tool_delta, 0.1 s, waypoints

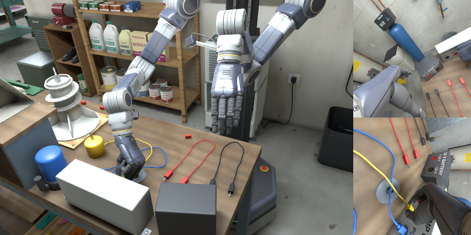R -208 625 581, -49 80 -35, 83 31 -47, 5, tips 16 31 124, 16 57 126, 6 45 63, -10 43 57, -22 42 52. L 85 424 602, 0 100 0, 23 0 97, 96, tips 15 12 123, 21 -106 124, 4 -106 125, -13 -107 122, -28 -104 102. Base. Camera 675, -4 57 82, 100 7 0

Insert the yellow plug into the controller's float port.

R496500502500499499495t501507498i501493497m500500500r500500499l500500500 L501500500500500500500 B500500500
